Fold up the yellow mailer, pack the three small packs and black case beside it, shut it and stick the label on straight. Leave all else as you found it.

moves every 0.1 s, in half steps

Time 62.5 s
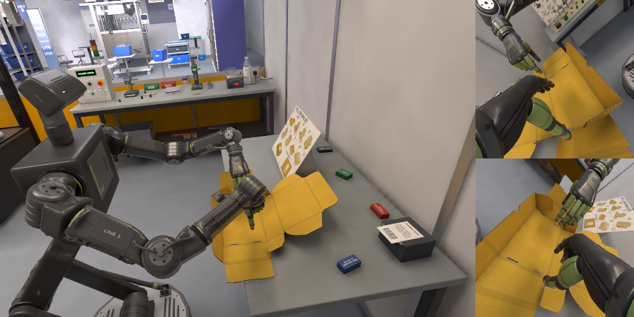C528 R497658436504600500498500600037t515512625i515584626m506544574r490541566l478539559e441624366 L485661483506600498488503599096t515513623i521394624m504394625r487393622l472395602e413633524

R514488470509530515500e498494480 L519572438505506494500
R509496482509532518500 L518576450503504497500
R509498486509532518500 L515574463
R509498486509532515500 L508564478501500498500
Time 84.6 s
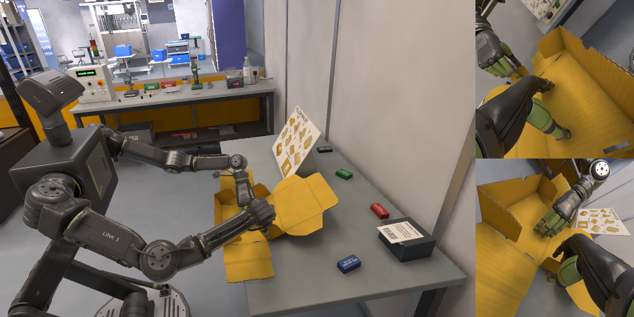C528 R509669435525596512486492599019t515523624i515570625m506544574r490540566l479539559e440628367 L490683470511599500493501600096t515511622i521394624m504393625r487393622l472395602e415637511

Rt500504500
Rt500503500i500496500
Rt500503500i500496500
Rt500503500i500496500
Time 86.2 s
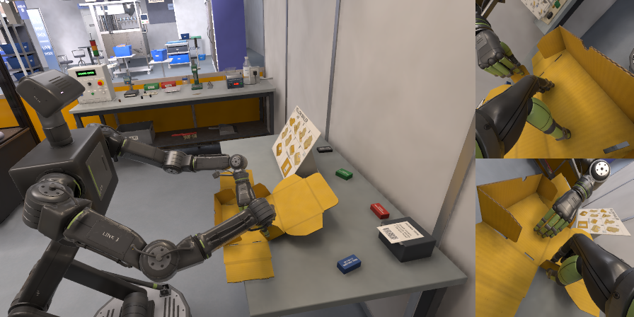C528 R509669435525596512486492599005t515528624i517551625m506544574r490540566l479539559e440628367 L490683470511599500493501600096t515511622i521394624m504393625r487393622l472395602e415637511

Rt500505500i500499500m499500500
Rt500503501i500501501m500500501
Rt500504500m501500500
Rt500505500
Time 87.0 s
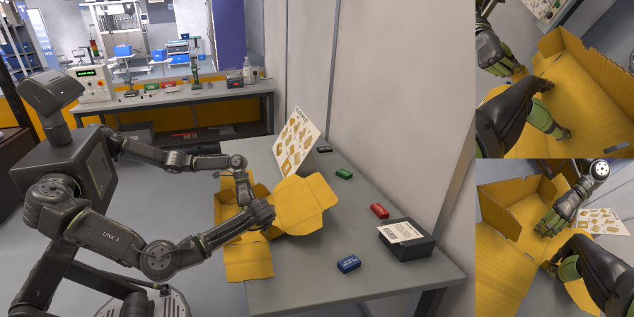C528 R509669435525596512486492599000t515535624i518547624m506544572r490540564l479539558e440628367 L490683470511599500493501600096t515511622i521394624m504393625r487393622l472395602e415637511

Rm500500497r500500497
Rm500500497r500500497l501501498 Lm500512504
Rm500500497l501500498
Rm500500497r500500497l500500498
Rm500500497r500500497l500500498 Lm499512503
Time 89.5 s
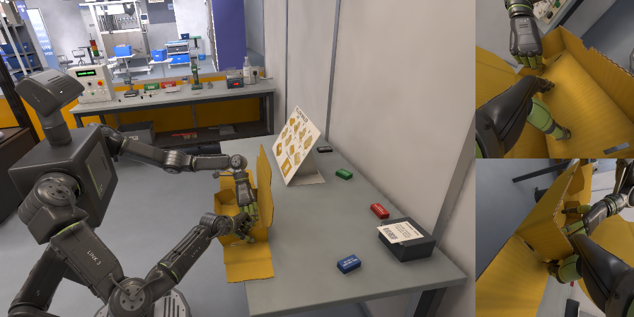C528 R496678436565576500500500600000t513534624i518546624m507545562r490543556l478542551e424641350 L490683470511599500492501600096t515511622i521394624m504394625r487393622l472395602e415637511

hold
Lt502497501m500510504
Rt509528489i504479489 L495522509t500483504i500512501m500514501r500508500l501506503
Rt510535483i506472483 L492484509t500480503i500516501r500512500l501509505
Rt510536482i506472482 L484446510508496506500i500514501m500513500r500511500
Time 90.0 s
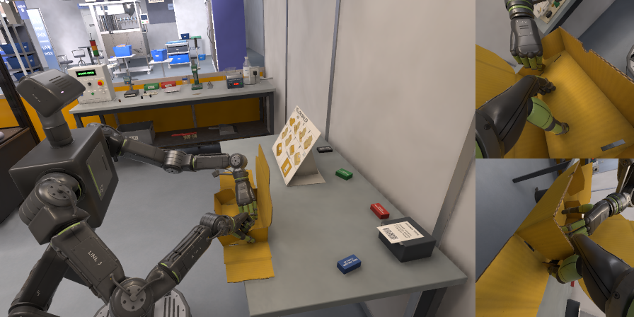C528 R496678436565576500500500600000t514534624i518545624m507545562r490543556l478542551e424641350 L489681471509600502492498600075t515496625i521407625m504405626r487402622l472402606e415637512

Ri506473483 L470412509497494500500i500512500m500511500r500511500l500506503
Rt510535483 L448404507488490498500t500501499i500506500m500505499r500511500l500508503
L427414505480488499500t499501500i500504500m500505500r500505500l500509502
L416430499473486499500t499500500i500501500m500505500r500505500l500503501
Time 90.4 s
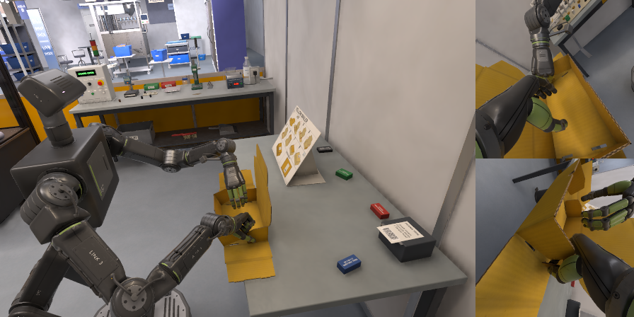C528 R496678436565576500500500600000t514534624i518545624m507545562r490543556l478542551e424641350 L481664472510599495485507599065t515493624i521415625m504411625r487413622l473411609e409641522

Rt510536482 L404458489473484499500t500492500i500506500m500503500l500503500e425556545
L398486476473484499500t500501500i500501500m500501500r500501500l500501500
L397512465476486498500t501495500i500503500m500502500r500501500
L402526459477488500500t500502500i500498500m500501500
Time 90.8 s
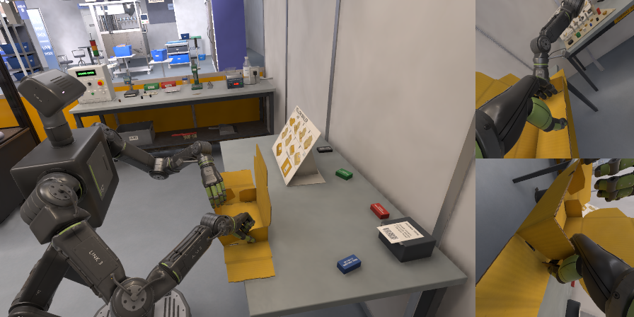C528 R496678436565576500500500600000t514534624i518545624m507545562r490543556l478542551e424641350 L457661465515596476474527593058t515489625i521418625m504415625r487414622l473413609e391654529

L402532456477490500500i500498500
R497504500t511535482 L409536460478488498500
L430548466478486498500
L462560477478488498500
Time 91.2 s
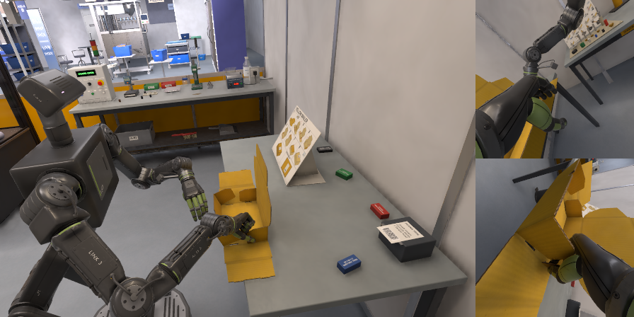C528 R496678436565576500500500600000t514535624i518545624m507545562r490543556l478542551e424641350 L441670456519591462466542584060t515490625i521416625m504416625r487415622l473413609e368665528

L508566493481490498500
L543554507486492499500
L555520509490496500500e525504479
L551488508
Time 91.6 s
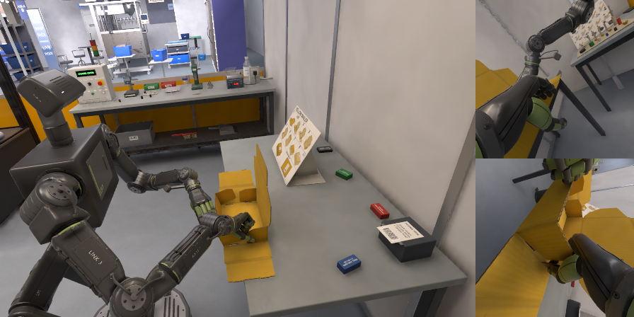C528 R496678436565576500500500600000t514535624i518545624m507545562r490543556l478542551e424641350 L449678457521586454462550578060t515490625i521416625m504416625r487415622l473414609e364668523

L545470505
R497504500500498497500 L535468505
R494506501500494487500 L519480502
R493508499500488477500 Ll499499500
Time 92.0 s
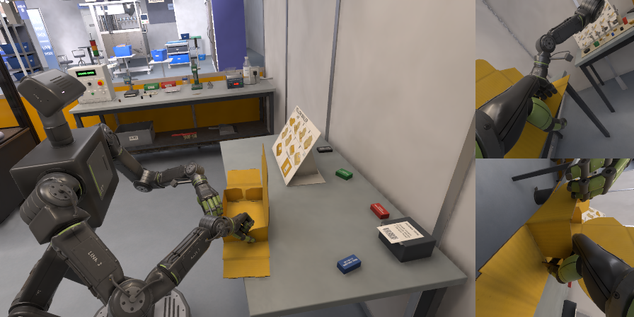C528 R496678436568573501499500600000t514534624i518545624m506545563r490543556l478542551e423642350 L456674458521587455462550578060t515490625i521416625m504416625r488415622l473413609e372666523

R491508498501486473500t512535482i506473484
R494506498502486476500 L488498508
R493508499499492486500 L459500531500498500500
L439502559498494499500
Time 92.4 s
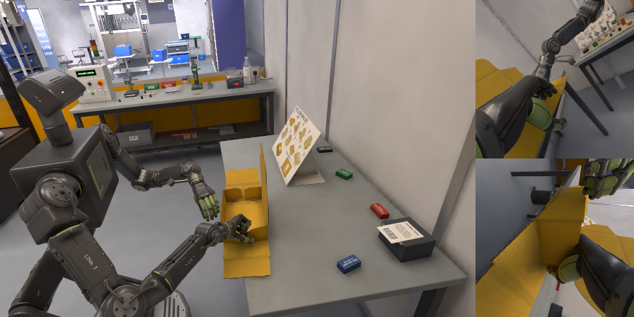C528 R496678436578562508490500600000t515535624i518546624m507545563r490543556l478542551e420643347 L450674462522587455462550578060t515490625i521416625m504416625r487415622l472413609e368666525

L453506586495484493500
L476508602490474490500
L490510608489470488500e416496514
L496512610489468488500e423496502
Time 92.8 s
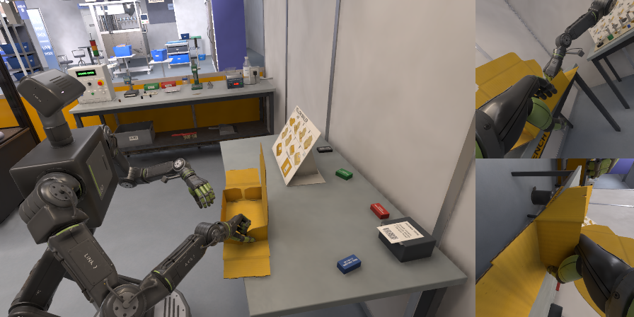C528 R496678437578562508490500600000t515535624i518546624m507545563r490543556l478542551e420643347 L446675484537581455452558566060t515490625i521416625m504416625r487415622l472413609e349665532

L496514610490468490500e434496495
L496512610490468490500
L497512608490466487500
L497512608490466487500
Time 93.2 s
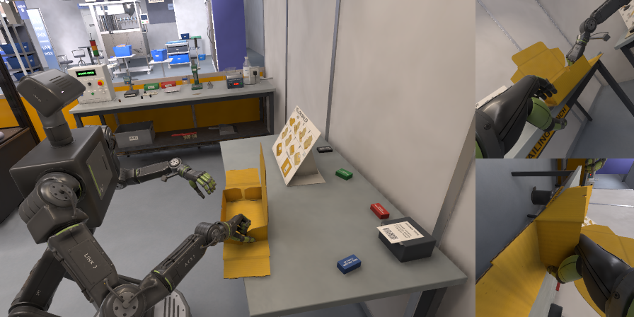C528 R496678437578562508490500600000t515535624i518546624m507545563r490543556l478542551e420643347 L446677504552575459445566550060t515490625i521416625m504416625r487415622l472413609e336665530

L497514608489468488500
Rt511536481 L498512594490472490500
L498508553497482495500
hold
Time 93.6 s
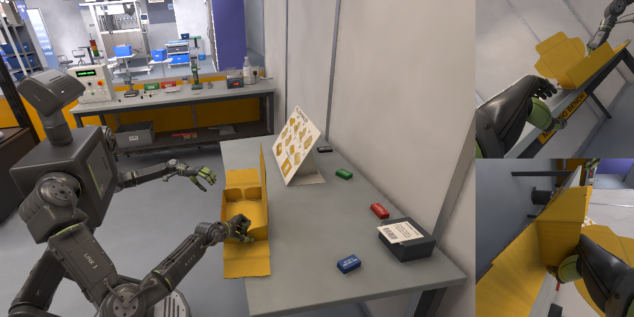C528 R496678437578562508490500600000t515535624i518546624m507545563r490543556l478542551e420643347 L446679523565568466441573535060t515490625i521416625m504416625r487415622l472413609e333666525

hold
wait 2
L500498500
L501496498
hold
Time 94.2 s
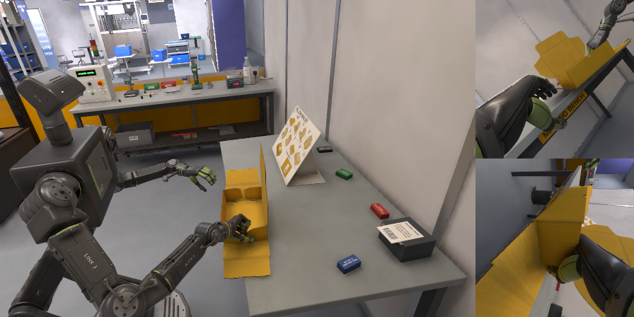C528 R496678437578562508490500600000t515535624i518546624m507545563r490543556l478542551e420643347 L446679523565568467441573535060t515490625i521416625m504416625r487415622l472413609e333666525

hold
hold
L496498499 B501500499
R491510498500498497500 L488498498 B504502497
R488510498 L483498496500498500500 B506505494
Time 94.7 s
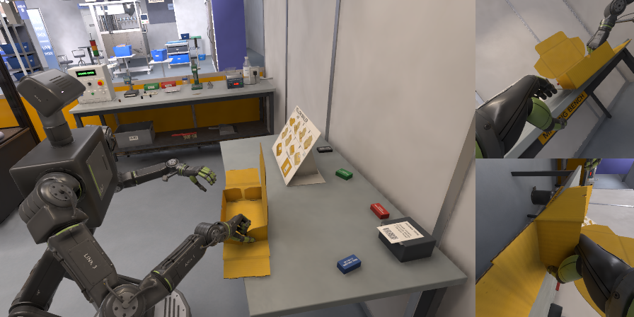C528 R495678436578562508490500600000t515535624i518546624m507545563r490543556l478542551e420643347 L446679523565568466441573535060t515490625i521416625m504416625r487415622l472413609e333666526

R484510500498496499500 L478500495500496500500 B508507491
R482510500 L473502496498496499500 B510507490
R482510500500496500500 L471500494498496499500 B511508490
R483508499500496500500t512536481i506474484 L472498493500496500500 B510508490
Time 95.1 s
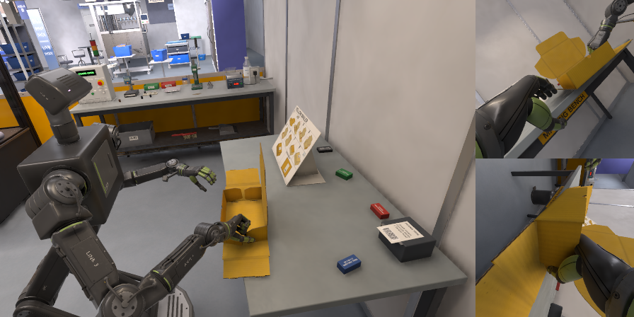C528 R495678436578562508490500600000t515535624i518546624m507545563r490543556l478542551e419642347 L446679523565568466442573535060t515490625i521416625m504416625r487415622l472413609e332665526

R486508499498496499500 L477498494 B509507491
R488508498 L483500496499498502500 B507505494
R493508499500498497500 L490500497 B504502497
R497508497
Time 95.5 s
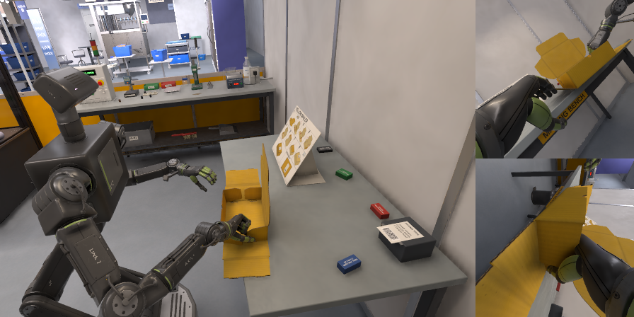C528 R496678437578562508490500600000t516535624i517546624m507545563r490543556l478542551e419642347 L447679524565568466441573534060t515490625i521416625m504416625r487415622l472413609e332665528

hold
hold
hold
hold
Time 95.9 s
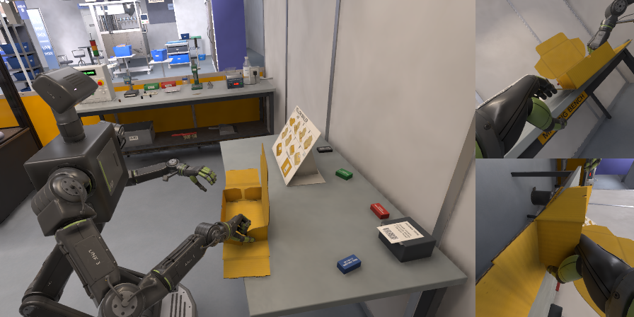C528 R496678436578562508490500599000t515535624i517546624m507545563r490543556l478542551e419642347 L446679523565568466441573534060t515490625i521416625m504416625r487415622l472413609e332665528

R500504497500500500500
R498510496
R498510496
hold
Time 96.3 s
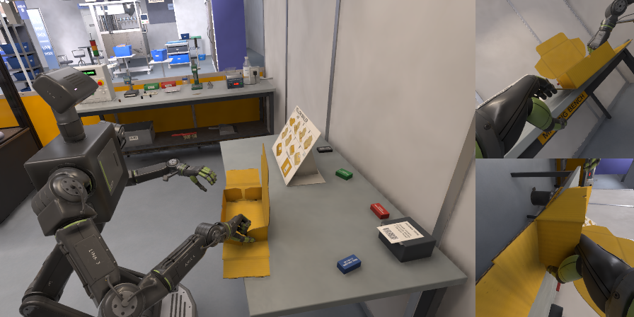C528 R496678436578562508490499599000t515535624i517546624m507545563r490543556l478542551e419642347 L446679523565568466441573534060t515490625i521416625m504416625r487415622l472413609e332665528

hold
L531502510500504500500
L563506520501506498500
L577506526501508498500
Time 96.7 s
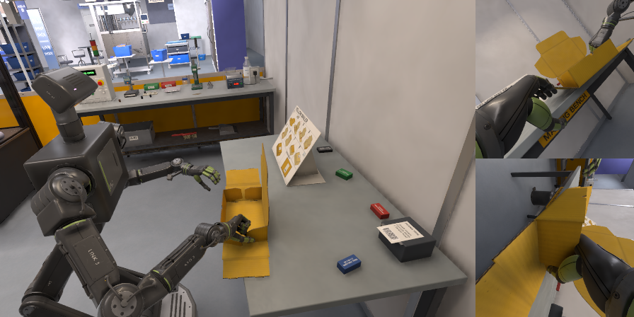C528 R495678436578562508490499600000t515535624i517546624m507545563r490543556l478542551e419642347 L453680525564568464443573536060t515490625i521416625m504416625r487415622l472413609e340666530

L575504522500508500500
L565490512502512504500
L554474497501516508500
L538454479500518516500
